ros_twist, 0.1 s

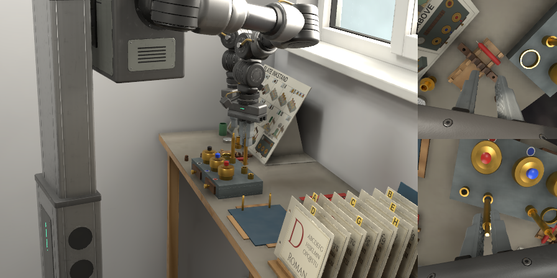R 435 17 144, 0 0 -100, -37 93 -1, 11. L 523 215 139, 2 -7 -100, -94 -35 0, 24. Base. Camera -501 -1456 701, 46 84 -30, 88 -47 3

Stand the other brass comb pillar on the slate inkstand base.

right_twist: {linear: {x: 0.000, y: 0.000, z: 0.000}, angular: {x: 0.00, y: 0.00, z: 0.00}}
right_gripper: {position: 0.007}
left_twist: {linear: {x: 0.033, y: 0.057, z: -0.020}, angular: {x: 0.10, y: 0.05, z: 0.09}}
left_gripper: {position: 0.024}
cmd_vel: {linear: {x: 0.000, y: 0.000}, angular: {z: 0.00}}
